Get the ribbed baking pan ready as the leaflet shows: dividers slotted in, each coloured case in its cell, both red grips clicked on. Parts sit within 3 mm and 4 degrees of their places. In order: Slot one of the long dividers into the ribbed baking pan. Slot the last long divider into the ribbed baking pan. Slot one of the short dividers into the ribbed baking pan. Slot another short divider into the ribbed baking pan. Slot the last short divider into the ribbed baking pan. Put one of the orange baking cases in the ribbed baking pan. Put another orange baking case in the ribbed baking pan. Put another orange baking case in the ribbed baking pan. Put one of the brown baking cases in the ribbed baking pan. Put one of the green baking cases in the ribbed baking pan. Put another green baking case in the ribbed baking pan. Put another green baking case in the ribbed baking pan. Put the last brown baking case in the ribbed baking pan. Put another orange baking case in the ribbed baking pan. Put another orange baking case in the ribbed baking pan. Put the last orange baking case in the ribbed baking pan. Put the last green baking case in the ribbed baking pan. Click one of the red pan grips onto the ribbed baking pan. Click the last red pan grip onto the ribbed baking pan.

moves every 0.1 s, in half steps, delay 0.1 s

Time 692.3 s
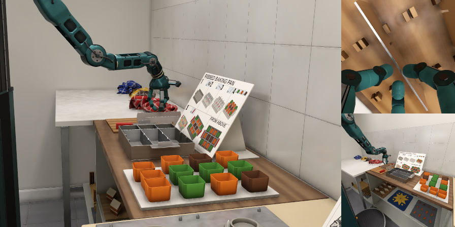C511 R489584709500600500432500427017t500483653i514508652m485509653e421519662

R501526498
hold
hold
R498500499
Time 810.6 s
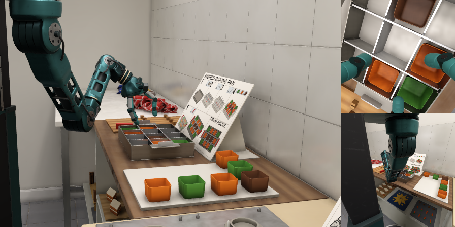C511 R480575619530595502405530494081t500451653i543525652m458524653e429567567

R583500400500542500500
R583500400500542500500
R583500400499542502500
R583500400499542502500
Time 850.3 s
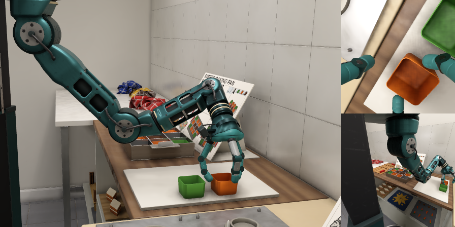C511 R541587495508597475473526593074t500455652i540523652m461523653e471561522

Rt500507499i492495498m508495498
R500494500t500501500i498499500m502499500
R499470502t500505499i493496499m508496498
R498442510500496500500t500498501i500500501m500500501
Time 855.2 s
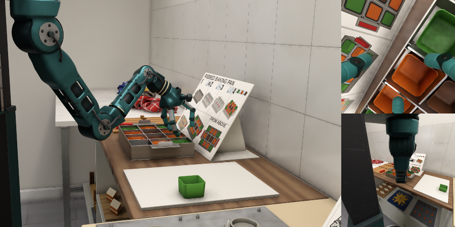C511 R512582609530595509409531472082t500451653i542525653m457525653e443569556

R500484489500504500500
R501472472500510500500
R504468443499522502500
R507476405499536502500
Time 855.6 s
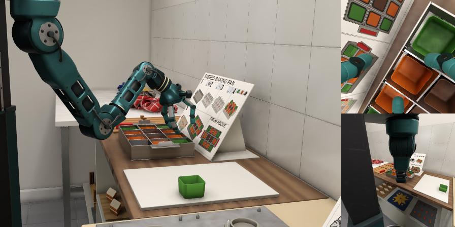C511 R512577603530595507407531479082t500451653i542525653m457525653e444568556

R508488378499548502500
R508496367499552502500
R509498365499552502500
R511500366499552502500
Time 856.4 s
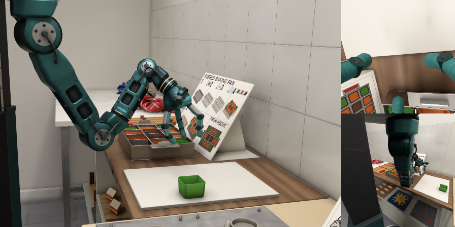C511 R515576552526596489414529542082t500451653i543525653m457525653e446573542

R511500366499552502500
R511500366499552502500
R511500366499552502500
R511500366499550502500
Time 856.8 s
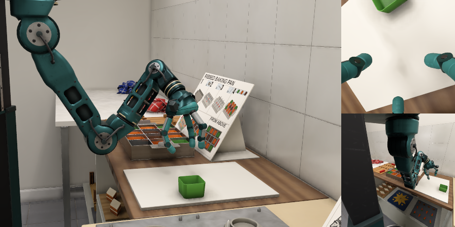C511 R517576524519596481434527571082t500451653i543525653m457525653e451573534

R510502368500550500500
R510504372500548500500
R508506393500542500500
R505508420499530502500
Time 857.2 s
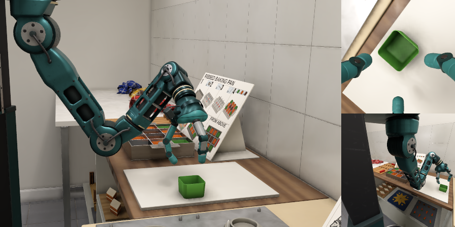C511 R519577495510597476465525590082t500451653i543525653m457525653e459570521

R503506451500518500500
R500502478498508499500
R500500496
hold
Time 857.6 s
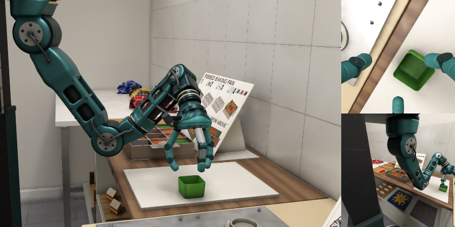C511 R519578488507597475473526593082t500451653i543525653m457525653e460569519

hold
R502522501
R502544501
R499550502
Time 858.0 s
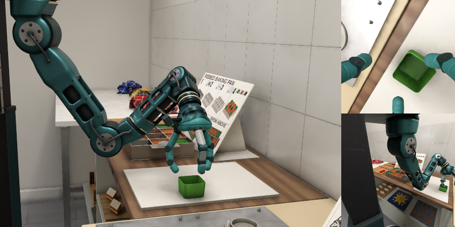C511 R519582488507597475473526593082t500451653i543525653m457525653e458571519

R499538502
R499522502
R500508500
hold
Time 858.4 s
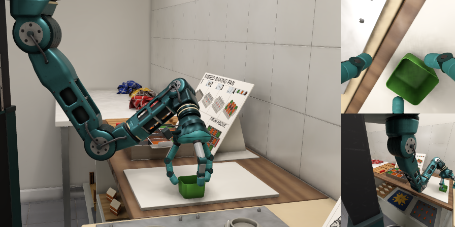C511 R519587489508597475473526593082t500451653i543525653m457525653e455573519

hold
Rt500503500i498499500m502499500
Rt500505500i496497500m504497500
Rt500505500
Rt500504500i496497500m504497500
Rt500503499i496498499m504498499
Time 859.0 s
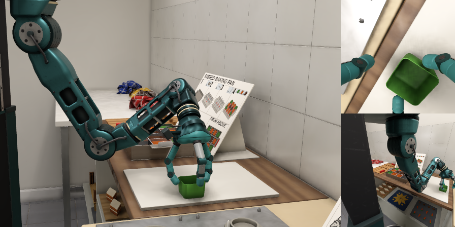C511 R519587489508597475473526593074t500455653i539523653m460523653e455573519

Rt500508498i491495498m509495498
R500496500t500501500i499499500m501499500
R500472500
R498448506500496500500
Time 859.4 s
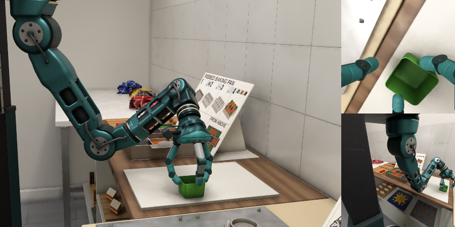C511 R519587489507597475473526593067t500460652i537521652m463521652e456572519

R485432535500482500500t500498500
R471434568500466500500t500499500m501499500
R460452596498454499500
R453474606497450501500
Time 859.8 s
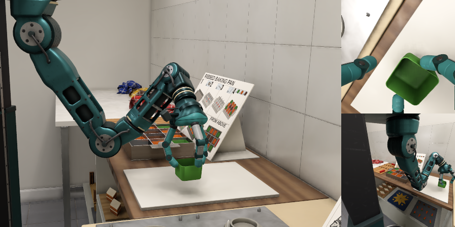C511 R516573498512596476459527587069t500458652i537521652m463522652e456572524

R453490608497448501500m502499500
R455496607500446500500
R455502607500446500500
R454502609500446500500
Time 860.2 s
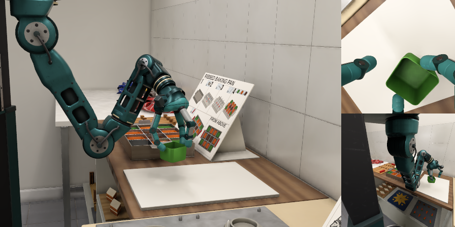C511 R507571518520596480433528568069t500458652i537522653m463521653e448575530

R454502611500446500500i498499500m502499500
R454500611501446498500
R454500609501446498500
R455502607500446500500
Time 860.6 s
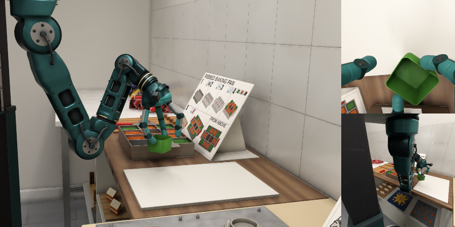C511 R497571543528595489411530533069t500458652i537521653m463521653e437578537

R455502607502446501500
R455504607502446501500
R459504604503448499500
R462506597503452499500i498499500
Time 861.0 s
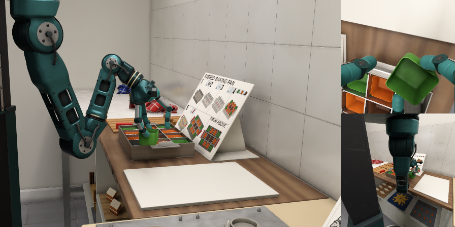C511 R489571563530595499405530502069t500458652i537521653m463521653e432579540

R468510576502462501500
R478510553502474501500m502499499
R490506528502486501500i497499499
R498502510
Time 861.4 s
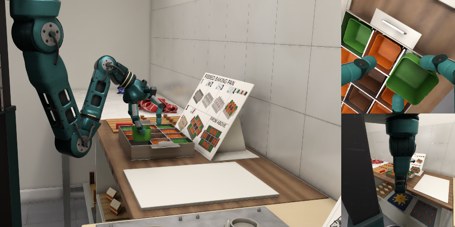C511 R482573580530595508408531475068t500458652i537521653m463521652e428579542

hold
hold
hold
R500522500
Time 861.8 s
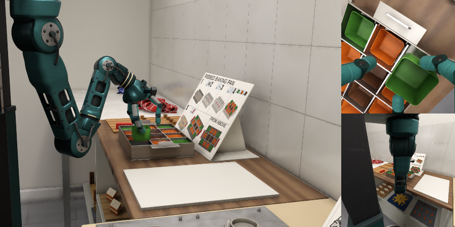C511 R482573581529595508408531474068t500458652i537521652m463521652e428579541

R500542500m503498500
R499548497
R499538497501500498500i498499500
R500522500
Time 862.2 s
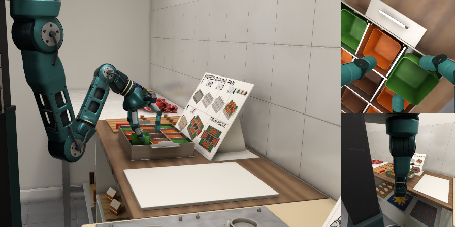C511 R482582580530595508408531474068t500458652i537521652m463521652e424581535

hold
hold
R500500500
Rt500497500i500500499m499500500
Rt500493500i504502500m495503500
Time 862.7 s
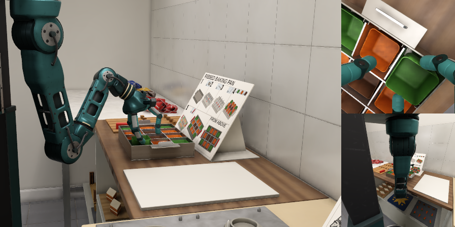C511 R482583581530595509409531474068t500458652i537521653m464521653e423582534

Ri505503500m494503500
Ri505503500m495503500
hold
hold
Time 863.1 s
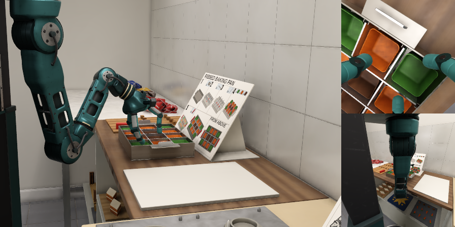C511 R482583581530595509409531474080t500451652i541524652m458524653e423582534

hold
R500498500
R500496500
R500494500
R503488499
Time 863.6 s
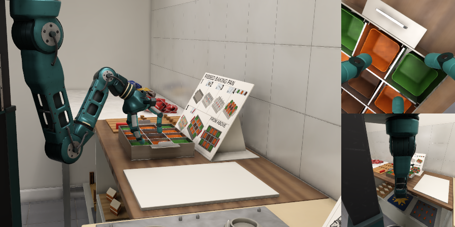C511 R482582581530595509409531474082t500451652i543525652m457525653e423582534

R510474498499504502500
R520458498498508504500
R535442495498514504500
R544434493500518506500
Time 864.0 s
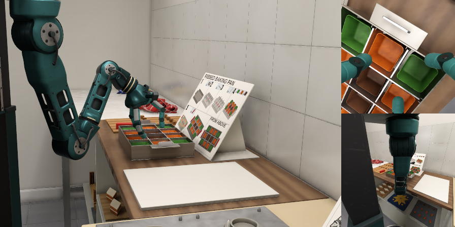C511 R486574580529596506407529479082t500451652i543525652m457525653e430578542

R542444492500518506500
R533460494498514504500
R519480497499508502500
hold
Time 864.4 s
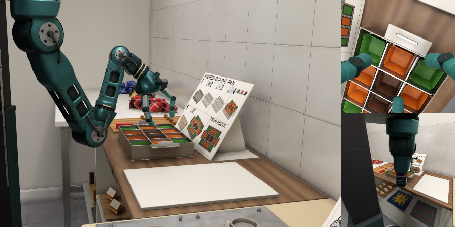C511 R493565579526597504404526488082t500451652i543525652m457525653e440572551

hold
hold
R490502524497498501500t500506500i495497500m505497500
R478504553497492501500t500511500i490494500m510494500
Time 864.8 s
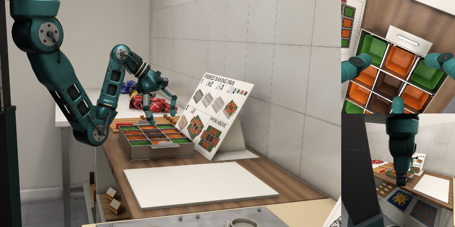C511 R493565579526597503404526488082t500451652i543525652m457525653e440572551

R464506585497488501500t500512500i490494500m510494500
R454508604497484503500t500512500i490494500m511494500
R449510615497482503500t500510500i490494500m510494500
R449512617497482503500t500504499i495497499m505497499
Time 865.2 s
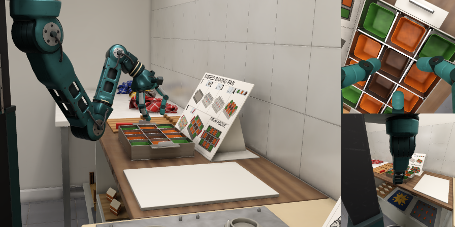C511 R484567600524597503406524477050t500468652i530517652m471517653e435569561

R449516617498482504500t500501500i499500500m501499500
R449516617498482504500i500500501m501500500
R451516618497482503500t500506499i494496499m507496498
R451516618497482503500t500502500i499499500m502499500
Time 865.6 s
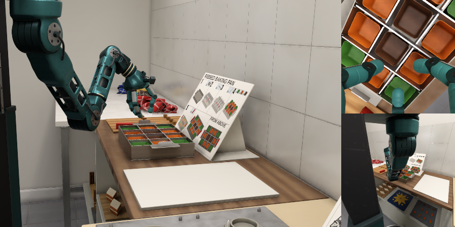C511 R473570624521598502409521465044t500470652i527515652m474515652e430563571

R450516620497482503500t500502499i496498499m503498499
R450516620498482504500t500499501i501500501m498501501
R451516618499480502500
R449516615497480501500
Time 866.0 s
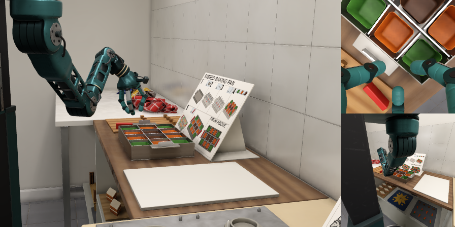C511 R463574649519598502414518453041t500471652i525515653m476514652e425553583

R453520613497482501500
R457522603499484502500
R467524579499488502500
R478522552499492502500
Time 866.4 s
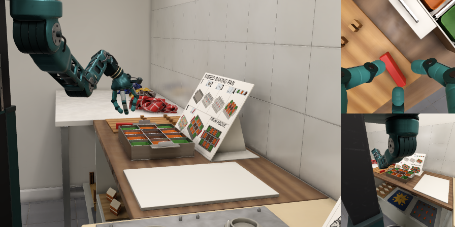C511 R453578670518598501420515443042t500471653i525515653m475514652e421537594

R492516525
hold
hold
hold
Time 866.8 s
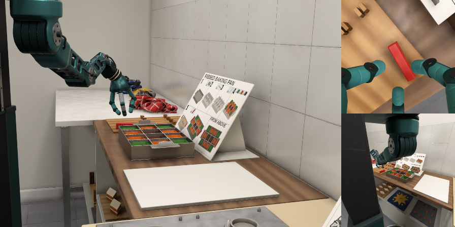C511 R452581673518598501420515441042t500471653i525515653m475514652e421533597

hold
hold
R502530501502500501500
R503560499
R501570498
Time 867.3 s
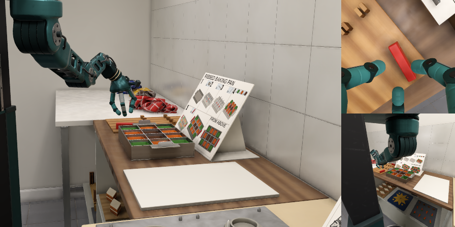C511 R452584673517598502420515442042t500471653i525515653m475514652e421534596

R500556500
R499532502
R500512500
hold
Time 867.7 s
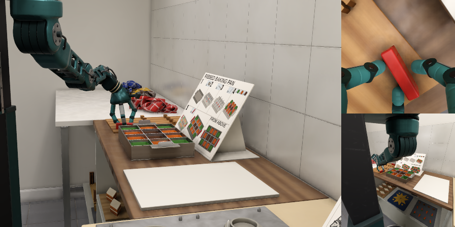C511 R453594673517598502420515442042t500471653i525515653m475514652e421534596

hold
R500500500500498500500t500506500i495497500m504498500
R500500500
Rt500506500i495497500m504498500
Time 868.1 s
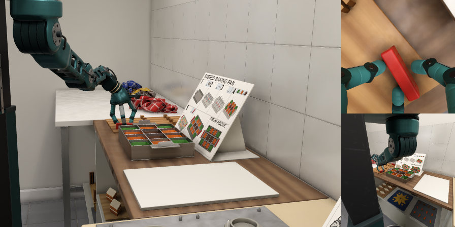C511 R453594673517598502421515441040t500472653i525514653m476514652e421534596

Rt500506500i495497500m504498500
Rt500506500i495497500m504498500
Rt500506500i495497500m504498500
Rt500500499i499499499m504497500
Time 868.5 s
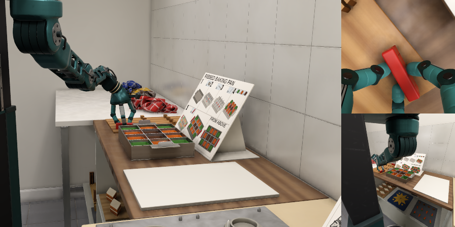C511 R453594673517598502421515441026t500481653i519511654m481511653e421534596

Rt500499499m505497500
Rm505497499
Rm506497499
Rm506497499
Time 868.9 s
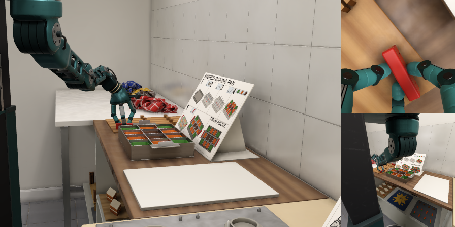C511 R453594673517598502421515441024t500480652i520511653m484509653e421534596

hold
Rt500509496i487492494m512493493
Rt500526485i466480476m532482474
Rt500538472i453473453m543475451
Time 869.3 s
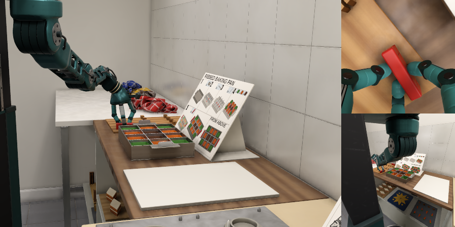C511 R453594673517598502421515441021t500482652i520511653m487507653e421534596

Rt500535471i450471444m543475446
R500486500t500527477m539477451
R500464500i448470445
R506436496m538478452
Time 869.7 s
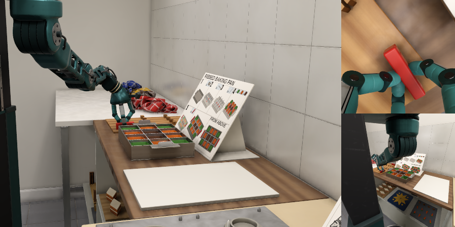C511 R453592673517599502421515441007t500495645i522512653m494503648e421535596

R517414485497498501500
R537414470494494504500
R561428454490490509500
R579460442487488510500
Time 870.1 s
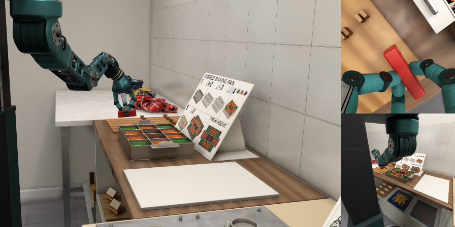C511 R456578670516599501422513439007t500495645i522512653m494503648e424536595

R584490440485488509500
R570514447488490508500
R545524465491492505500
R523522481495496502500
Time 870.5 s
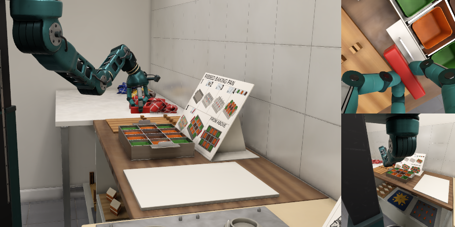C511 R473575657509599493427502432007t500495645i522512653m494503648e436540590

R509512493
hold
hold
hold
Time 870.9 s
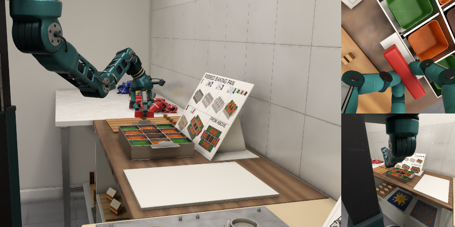C511 R475577656509599491428500431007t500495645i522512653m494503648e436541589

R499504502503500497500
R499510502504500495500
R498518499502500494500
R500520500
R500522500
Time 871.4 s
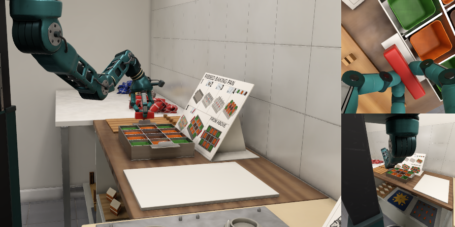C511 R475580656512599493428504431007t500495645i522512653m494503648e435543588

R500522500
R500516500
hold
hold
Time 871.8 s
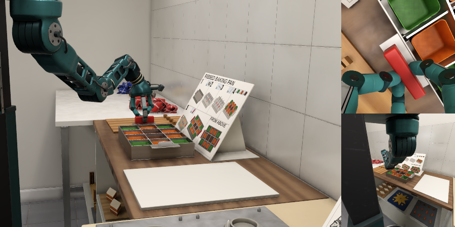C511 R475584656512599493428504431007t500495645i522512653m494503648e435544587

hold
hold
R500508500
R500516500
R498522499
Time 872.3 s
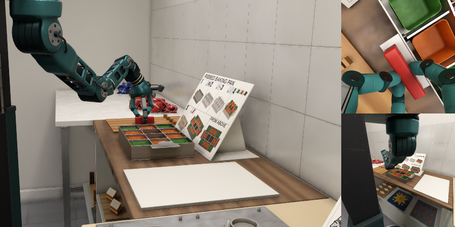C511 R475584656512599493428504431007t500495645i522513653m494503648e435544587

R500530500i448470445
R500530500
R500530500t500525479m538478453
hold
